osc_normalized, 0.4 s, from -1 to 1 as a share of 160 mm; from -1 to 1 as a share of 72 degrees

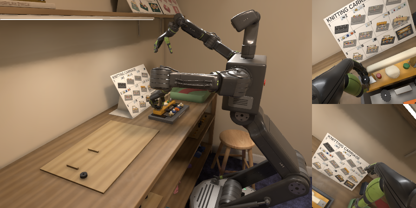R 563 -178 385, 0 0 -100, 100 0 0, 96, tips 15 -12 123, 21 106 124, 4 106 125, -13 107 122, -28 104 102. L 491 51 80, 0 -20 -98, -100 -8 1, 20, tips 16 -30 124, 24 -64 125, 6 -65 125, -10 -41 58, -21 -40 53. Base. Camera -41 1133 574, 42 -83 -37, -89 -45 -1

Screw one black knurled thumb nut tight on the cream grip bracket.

[0.000, 0.000, 0.000, 0.000, 0.000, 0.000, -1.00, 0.000, 0.000, 0.000, 0.000, 0.000, 0.000, 0.000, 0.000, 0.000, 0.000, 0.000, 0.000, 0.000, 0.000, 0.000, 0.007, 0.004, -0.005, -0.004, -0.002, -0.436, 0.89, -0.004, 0.040, 0.013, -0.001, -0.011, 0.001, 0.002, -0.015, 0.003, -0.005, -0.013, -0.009, -0.003, -0.009, -0.005, 0.000, 0.000, 0.000]
